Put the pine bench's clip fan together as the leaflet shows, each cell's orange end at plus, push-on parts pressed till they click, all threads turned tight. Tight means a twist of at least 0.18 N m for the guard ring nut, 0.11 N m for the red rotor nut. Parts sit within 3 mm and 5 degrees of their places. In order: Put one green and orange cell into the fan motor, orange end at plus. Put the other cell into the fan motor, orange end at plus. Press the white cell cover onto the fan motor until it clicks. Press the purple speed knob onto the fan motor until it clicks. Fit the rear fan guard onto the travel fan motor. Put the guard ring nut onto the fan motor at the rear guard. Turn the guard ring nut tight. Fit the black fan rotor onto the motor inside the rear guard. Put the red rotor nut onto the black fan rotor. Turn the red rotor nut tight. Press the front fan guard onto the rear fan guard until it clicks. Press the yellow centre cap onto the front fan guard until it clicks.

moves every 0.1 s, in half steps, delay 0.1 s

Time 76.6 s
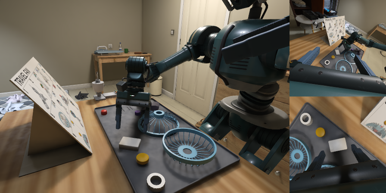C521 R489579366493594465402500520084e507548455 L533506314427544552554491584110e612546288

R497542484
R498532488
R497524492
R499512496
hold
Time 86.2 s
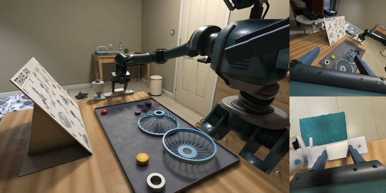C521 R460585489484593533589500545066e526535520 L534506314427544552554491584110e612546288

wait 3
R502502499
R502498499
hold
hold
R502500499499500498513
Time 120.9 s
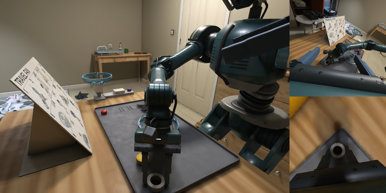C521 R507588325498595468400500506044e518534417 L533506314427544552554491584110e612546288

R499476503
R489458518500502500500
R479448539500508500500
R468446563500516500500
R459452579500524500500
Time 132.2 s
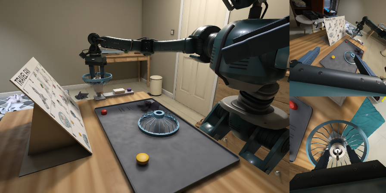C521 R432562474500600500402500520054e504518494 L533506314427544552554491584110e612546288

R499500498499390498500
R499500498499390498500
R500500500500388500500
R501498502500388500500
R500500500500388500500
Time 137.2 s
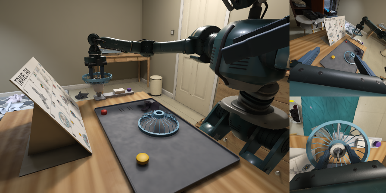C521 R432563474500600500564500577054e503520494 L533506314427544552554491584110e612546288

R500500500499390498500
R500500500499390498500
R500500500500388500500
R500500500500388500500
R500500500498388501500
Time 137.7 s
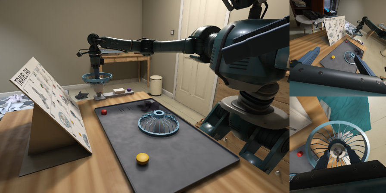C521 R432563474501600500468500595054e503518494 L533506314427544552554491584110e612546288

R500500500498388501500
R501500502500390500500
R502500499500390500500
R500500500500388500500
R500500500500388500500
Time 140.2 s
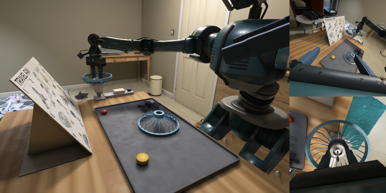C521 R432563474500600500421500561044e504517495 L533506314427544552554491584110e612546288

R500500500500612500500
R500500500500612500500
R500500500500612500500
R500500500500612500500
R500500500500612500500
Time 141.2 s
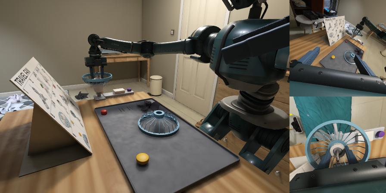C521 R432563474500600500591500541044e503521493 L533506314427544552554491584110e612546288

R500500500500612500500
R500500500500612500500
R500500500500612500500
R500500500500612500500
R500500500500604500500
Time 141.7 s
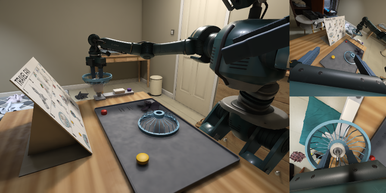C521 R432564474500600500582500443044e503522493 L533506314427544552554491584110e612546288

R500500500500566500500
hold
R500500500500504500500
hold
hold
R500500500500454500510
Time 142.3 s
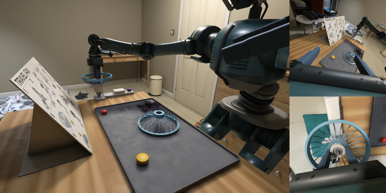C521 R432564474500600500554500416044e503523492 L533506314427544552554491584110e612546288

R500500500500408500500
R500498500500390500500
R500500500500388500500
R500500500500388500500
R500500500500388500500
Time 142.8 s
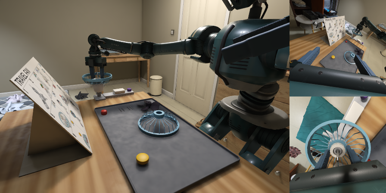C521 R432563474500600500596500474054e503522493 L533506314427544552554491584110e612546288

R500500500500388500500
R500500500500388500500
R500500500500390500500
R500500500500390500500
R500500500500388500500
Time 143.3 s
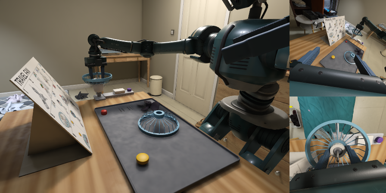C521 R432563474500600500572500569054e503520494 L533506314427544552554491584110e612546288

R500500500500388500500
R500500500500388500500
R500500500500388500500
R500500500500388500500
R500500500498388501500
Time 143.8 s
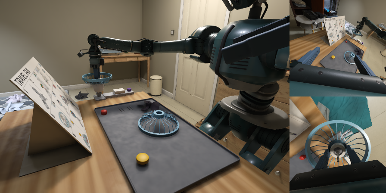C521 R432563474501600500478500598054e503519494 L533506314427544552554491584110e612546288

R500500500498388501500
R501500502500388500500
R500500500500390500500
R500500500500390500500
R500500500500388500500
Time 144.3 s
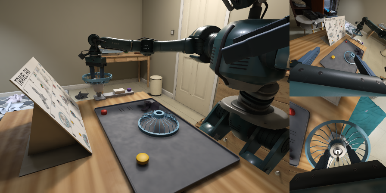C521 R432563474500600500405500532054e504518495 L533506314427544552554491584110e612546288

R500500500500388500500
R500500500500388500500
R500500500500388500500
R500498500500388500500
R500500500500388500500
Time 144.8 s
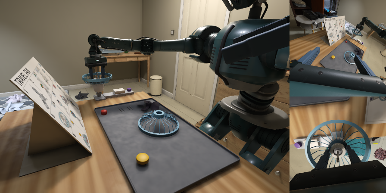C521 R432564474500600500424500435054e504517495 L533506314427544552554491584110e612546288

R500500500500388500500
R500500500500404500488
R500500500500480500500
R500502500500562500500
R500502500500604500500
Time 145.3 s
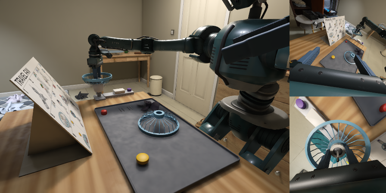C521 R432563474500600500490500401045e504516495 L533506314427544552554491584110e612546288

R500502500500612500500
R500502500500612500496
R500502500500612500500
R500502500500612500500
R500502500500612500500
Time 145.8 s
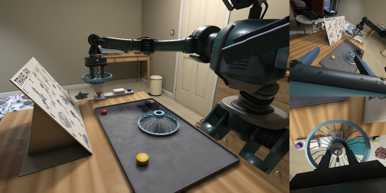C521 R432564474500600500411500454045e504517495 L533506314427544552554491584110e612546288

R500502500500612500500
R500502500500612500500
R500502500500610500500
R500500500500612500500
R500500500500612500500
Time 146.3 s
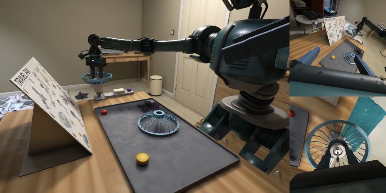C521 R432564474500600500415500552045e504518495 L533506314427544552554491584110e612546288

R500500500500612500500e498512494
R500500500500612500500
R500500500500612500500
R500500500500612500500
R500500500500612500500
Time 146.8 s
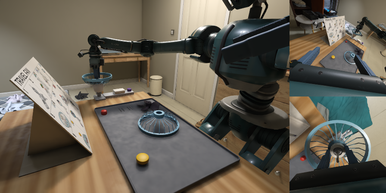C521 R432564474500600500501500600045e503520494 L533506314427544552554491584110e612546288

R500500500500612500500
R500500500500612500500
R500500500500612500500
R500500500500612500500
R500500500500610500500
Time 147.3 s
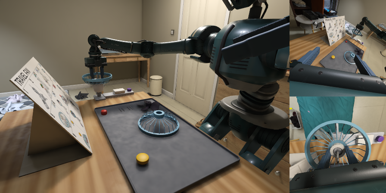C521 R432564474500600500586500550045e503521493 L533506314427544552554491584110e612546288

R500500500500610500500
R500500500500612500500
R500500500500612500500
R500500500500612500500
R500500500500604500500
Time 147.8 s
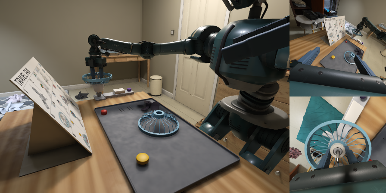C521 R432564474500600500588500452045e504522493 L533506314427544552554491584110e612546288

R500500500500566500500
hold
R500500500500504500500
hold
hold
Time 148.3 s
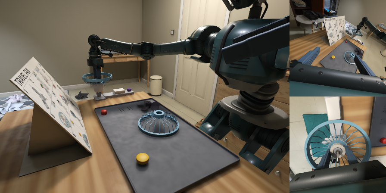C521 R432564474500600500554500416045e504523493 L533506314427544552554491584110e612546288

R500500500500454500510
R500500500500408500509
R500500500500390500500
R500500500500390500500
R500500500500388500500
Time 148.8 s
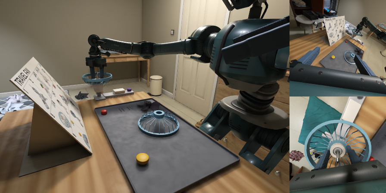C521 R432564474500600500593500464055e504522493 L533506314427544552554491584110e612546288

R498500501500388500500
R500500500500388500500
R500500500500388500500
R500500500500388500500
R500500500500390500500
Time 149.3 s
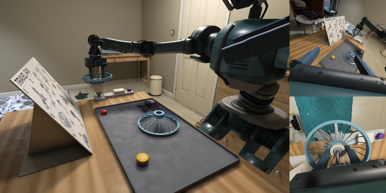C521 R432564474501600500579500562054e503520494 L533506314427544552554491584110e612546288

R500500500500390500500
R500500500500388500500
R500500500500388500500
R500500500498388501500
R500500500498388501500
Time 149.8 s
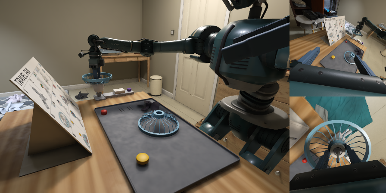C521 R432564474501600500488500599054e503519494 L533506314427544552554491584110e612546288

R500500500500388500500
R500500500500388500500
R500500500500388500500
R500500500500390500500
R500500500500390500500
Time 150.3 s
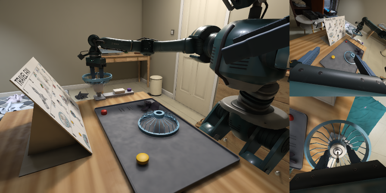C521 R432564474500600500409500541054e504518495 L533506314427544552554491584110e612546288

R500500500500388500500
R500500500500388500500
R500500500500388500500
R500500500500388500500
R500500500500388500500
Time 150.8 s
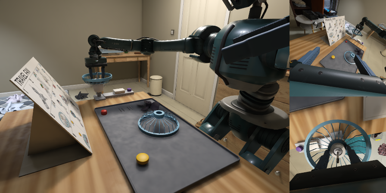C521 R432564474500600500418500443054e504517495 L533506314427544552554491584110e612546288

R500500500499388498500
R500500500499388498500
R499500498500402500487
R500500500500474500500
R500500500500550500500
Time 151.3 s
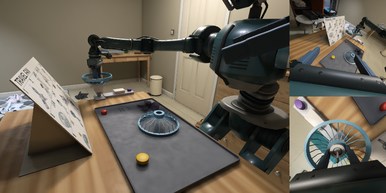C521 R432564474500600500496500400046e504516495 L533506314427544552554491584110e612546288

R500500500500586500500
R500500500500592500500
R500500500500594500494
R500500500500594500500
R500500500500594500500
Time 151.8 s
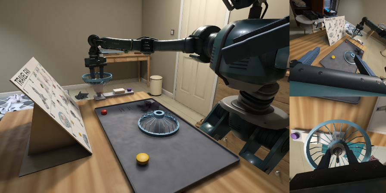C521 R432564474500600500427500432045e504516495 L533506314427544552554491584110e612546288

R500500500500594500500
R500500500500594500500
R500500500500592500500
R500500500500580500500
R500500500500568500500
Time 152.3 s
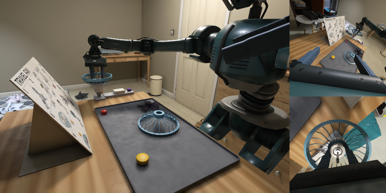C521 R432564474500600500401500510045e504517495 L533506314427544552554491584110e612546288

R500500500500562500500e497506497
R500500500500556500500
R500500500500536500500
R500500500500516500500
hold
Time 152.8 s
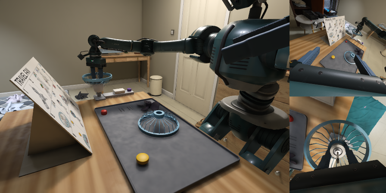C521 R432564474500600500415500552044e504518495 L533506314427544552554491584110e612546288

hold
R500500500500522500504
R500500500500540500500
R500500500500534500500
hold
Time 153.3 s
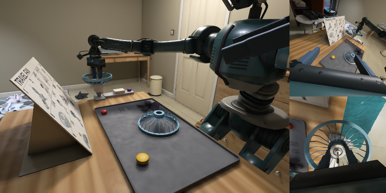C521 R432564474500600500424500565044e504518495 L533506314427544552554491584110e612546288

hold
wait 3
R501500502500506500510
hold
hold
hold
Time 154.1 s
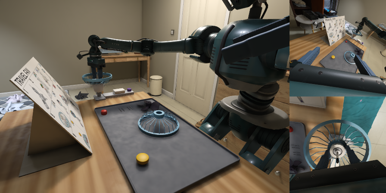C521 R432564475500600500427500568054e504518495 L533506314427544552554491584110e612546288

hold
hold
hold
R499488498
R499474498500498500490
R500452500
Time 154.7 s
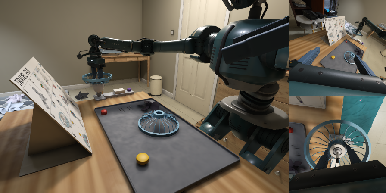C521 R432564474500600500428500569054e504518495 L533506314427544552554491584110e612546288

R503434501500494500500
R515418493497486503500
R533420485493478504500
R559452474491476505500
R583490464491474505500
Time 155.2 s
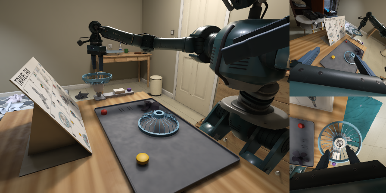C521 R435546473498600497421500561046e505512498 L533506314427544552554491584110e612546288

R594520460491474503500
R596532460491474503500
R594540459491474503500
R594542459490476501500
R594542460490476501500
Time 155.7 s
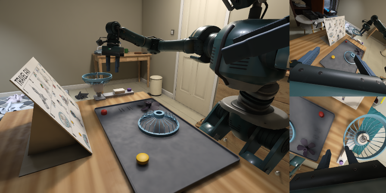C521 R458549462494599489409499541044e516518515 L533506314427544552554491584110e612546288

R594540460488474502500
R596538460487474500500
R596536460487476500500
R597536462489476499500
R596536464489476499500
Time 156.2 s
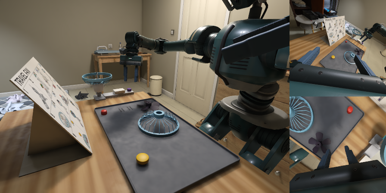C521 R483559452496597478402500519044e527519525 L533506314427544552554491584110e612546288

R584534468489480499500
R570530475492486501500
R548524486496492499500
R529518492
R512510498
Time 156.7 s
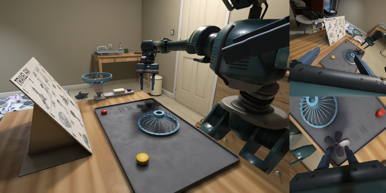C521 R504568445499596471400500503044e533518530 L533506314427544552554491584110e612546288

R504504499
hold
hold
R498510501
R500522500
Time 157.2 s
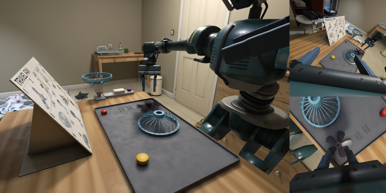C521 R505569444500596471400501503044e534518530 L533506314427544552554491584110e612546288

R499540498500502500500
R501552496500504500500
R499552492
R499544490
R499532490
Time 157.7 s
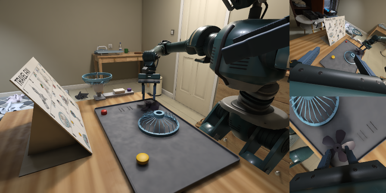C521 R505581443499596471400501505044e533521529 L533506314427544552554491584110e612546288

R500522494
R501512496
hold
hold
R500500500501500502480
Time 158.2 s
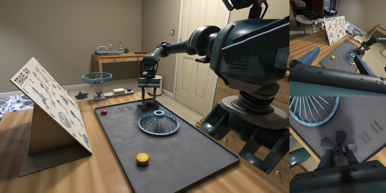C521 R505585442499596471400501505044e531524528 L533506314427544552554491584110e612546288

hold
hold
hold
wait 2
R500490500500500500495
R499476503500502500500
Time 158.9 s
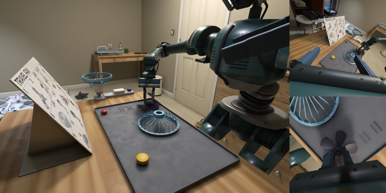C521 R505585442498596471400500505028e531524528 L533506314427544552554491584110e612546288

R493454504500504500500
R485436507499508498500
R465424514500518500500
R446422522500528500500
R432426529500532500500
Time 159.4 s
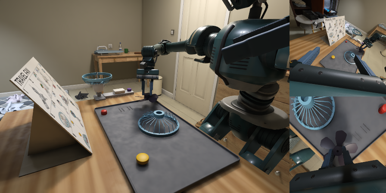C521 R501572443497596471401500512028e532520529 L533506314427544552554491584110e612546288

R424434531500532500500
R418440533500532500500
R415444536500532500500
R411450538500532500500
R409454538501532502500
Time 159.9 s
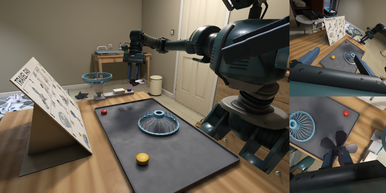C521 R481554452489596473409501541028e529518527 L533506314427544552554491584110e612546288

R409460538501532502500
R410462540501532502500e468494473
R406466541501532502500e464492468
R404470542501532502500e460492463
R404478542501530502500e459492459
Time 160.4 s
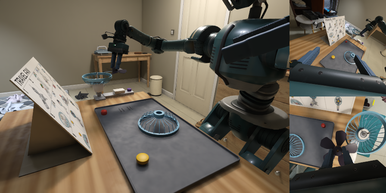C521 R457543463481596477425501566028e521517520 L533506314427544552554491584110e612546288

R406486541503530501500e460490456
R415498536503526501500
R430512531501520502500
R456520519501512502500
R480522509
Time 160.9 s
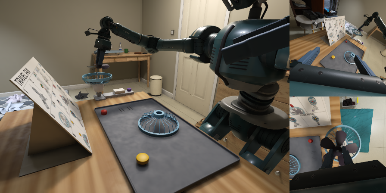C521 R434540473477596483443501582028e512515509 L533506314427544552554491584110e612546288

R494514502
R498506501
hold
R500500500
hold
R500502500
R500508500
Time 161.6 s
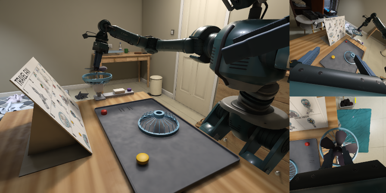C521 R432544474476596484445500583028e511516508 L533506314427544552554491584110e612546288

R500512500
R502512499
R502512499
R500512500
R498510501
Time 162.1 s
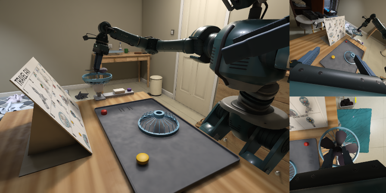C521 R432546474476596484445500583028e511517509 L533506314427544552554491584110e612546288

R500510500
R500512500
R501512502
R501512502
R500512500
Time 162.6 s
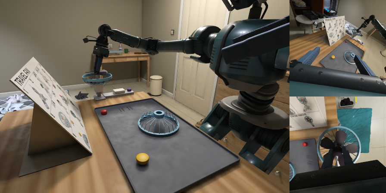C521 R432549474476596484445500583028e512518509 L533506314427544552554491584110e612546288

R500512500
R500510500
R500510500
R500512500
R500512500
